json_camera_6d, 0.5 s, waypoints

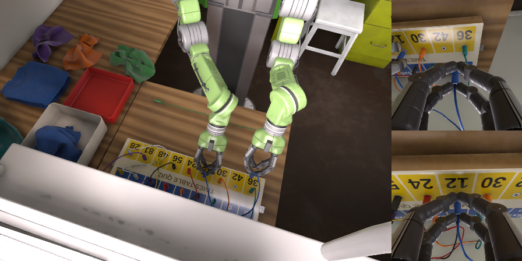R 36 132 913, -18 86 47, 96 27 -12, 0, tips 18 -6 146, 18 7 147, -18 11 147, -18 -7 147. L 191 119 829, -20 80 56, 92 35 -17, 0, tips 18 6 147, 18 -6 147, -18 -12 147, -18 6 147. Base. Camera 942, 2 -48 -88
{"right": {"position": [0.036, 0.132, 0.913], "rotation": [0.234, -0.430, 0.872, 0.955, 0.268, -0.124], "gripper": 0.000, "thumb": [0.018, -0.006, 0.146], "index": [0.018, 0.007, 0.147], "middle": [-0.018, 0.011, 0.147], "ring": [-0.018, -0.007, 0.147]}, "left": {"position": [0.191, 0.119, 0.829], "rotation": [0.339, -0.483, 0.807, 0.919, 0.354, -0.174], "gripper": 0.000, "thumb": [0.018, 0.006, 0.147], "index": [0.018, -0.006, 0.147], "middle": [-0.018, -0.012, 0.147], "ring": [-0.018, 0.006, 0.147]}, "base": [0.000, 0.000, 0.000]}

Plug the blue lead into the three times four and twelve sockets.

{"right": {"position": [0.037, 0.137, 0.929], "rotation": [0.235, -0.434, 0.870, 0.955, 0.270, -0.124], "gripper": 0.000, "thumb": [0.018, -0.002, 0.145], "index": [0.018, 0.002, 0.145], "middle": [-0.018, 0.003, 0.144], "ring": [-0.018, 0.000, 0.144]}, "left": {"position": [0.191, 0.120, 0.829], "rotation": [0.339, -0.484, 0.807, 0.919, 0.354, -0.173], "gripper": 0.000, "thumb": [0.018, 0.001, 0.145], "index": [0.018, 0.001, 0.144], "middle": [-0.018, -0.005, 0.144], "ring": [-0.018, 0.000, 0.144]}, "base": [0.000, 0.000, 0.000]}
